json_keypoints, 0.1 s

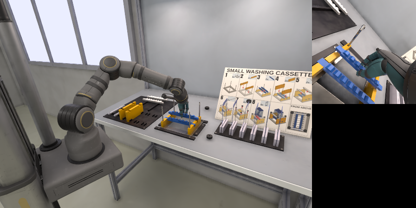R 574 -25 53, -7 1 -100, 92 39 -6, 11, tips 13 28 106, 18 52 106, 4 52 105. Base. Camera -5 -675 502, 49 78 -40, 82 -56 -8
{"arm": {"points": [583.0, -26.4, 172.2, 559.8, -31.1, 53.5, 588.7, -19.0, 51.5], "thumb": [13.3, 28.4, 106.0], "index": [18.4, 52.4, 105.9], "middle": [4.0, 52.4, 105.4]}, "base": [0.0, 0.0, 0.000]}

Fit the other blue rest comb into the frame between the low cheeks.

{"arm": {"points": [584.2, -25.2, 166.1, 564.9, -28.5, 47.3, 583.4, -20.9, 45.8], "thumb": [13.9, 51.8, 97.5], "index": [17.3, 39.5, 101.5], "middle": [4.1, 41.8, 100.7]}}
